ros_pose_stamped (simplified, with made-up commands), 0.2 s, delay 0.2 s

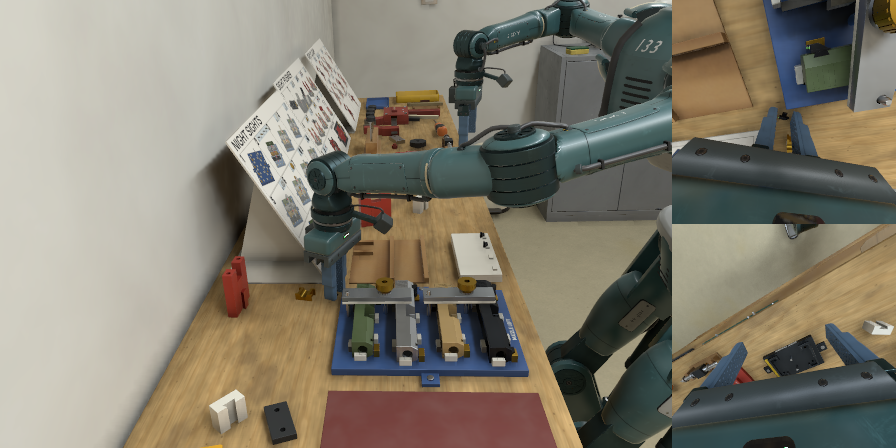R 390 -330 123, 0 0 -100, 15 99 0, 110. L 601 236 10, 3 -1 -100, 29 96 0, 20. Base. Camera 387 1065 510, 22 -89 -41, -98 -21 -6
right_pose: {position: {x: 0.3905, y: -0.3304, z: 0.1229}, orientation: {x: 0.073, y: 0.997, z: -0.002, w: 0.001}}
right_gripper: {position: 0.1100}
left_pose: {position: {x: 0.6006, y: 0.2359, z: 0.0098}, orientation: {x: 0.148, y: 0.989, z: -0.003, w: 0.018}}
left_gripper: {position: 0.0200}
base: {forward: 0.0000, left: 0.0000, turn_left: 0.000}

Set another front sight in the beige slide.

right_pose: {position: {x: 0.3907, y: -0.3304, z: 0.1232}, orientation: {x: 0.074, y: 0.997, z: -0.002, w: 0.001}}
left_pose: {position: {x: 0.6007, y: 0.2359, z: 0.0104}, orientation: {x: 0.151, y: 0.988, z: -0.003, w: 0.018}}
left_gripper: {position: 0.0000}
base: {forward: 0.0000, left: 0.0002, turn_left: 0.000}
